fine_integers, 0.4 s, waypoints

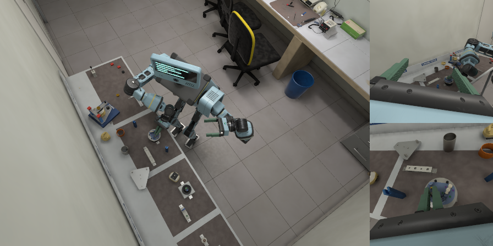R 469 61 937, 72 1 -69, 2 -100 0, 7. L 346 386 1273, 67 -74 -7, -71 -62 -33, 110. Base. Camera 937 627 2513, -38 -26 -89, -63 77 4
46920,6144,93655,-28811,-295,-12325,711,34570,38563,127281,17385,-11484,18849,11000,0,0,0

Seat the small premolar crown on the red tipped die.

46920,6144,93055,-28819,-300,-12320,654,34544,38642,127275,17401,-11484,18855,11000,11,69,-3
